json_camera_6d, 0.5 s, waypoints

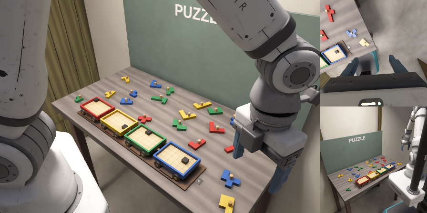R 184 120 468, 3 81 58, 46 50 -73, 84. Base. Camera 589, -3 -81 -58
{"arm": {"position": [0.184, 0.120, 0.468], "rotation": [0.887, -0.292, 0.357, 0.460, 0.505, -0.730], "gripper": 0.084}, "base": [0.000, 0.000, 0.000]}

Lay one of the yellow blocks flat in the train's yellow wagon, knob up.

{"arm": {"position": [0.179, 0.224, 0.602], "rotation": [0.990, -0.106, 0.097, 0.141, 0.573, -0.807], "gripper": 0.025}, "base": [0.000, 0.000, 0.000]}
